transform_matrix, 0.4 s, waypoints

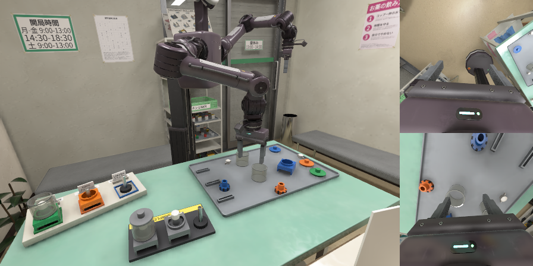R 382 -375 93, 0 0 -100, -95 30 0, 78. L 483 284 376, 0 0 -100, 0 -100 0, 110. Base. Camera 465 -1060 452, -37 86 -35, 93 38 -5
right matrix: -0.297 -0.955 0.000 0.382 -0.955 0.297 0.000 -0.375 0.000 0.000 -1.000 0.093; gripper: 0.078
left matrix: 1.000 0.000 -0.001 0.483 0.000 -1.000 0.002 0.284 -0.001 -0.002 -1.000 0.376; gripper: 0.110
base: 0.000 0.000 0.000

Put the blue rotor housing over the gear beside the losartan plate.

right matrix: -0.263 -0.965 0.002 0.507 -0.965 0.263 0.001 -0.279 -0.002 -0.001 -1.000 0.081
left matrix: 1.000 0.000 -0.001 0.484 0.000 -1.000 0.001 0.285 -0.001 -0.001 -1.000 0.376
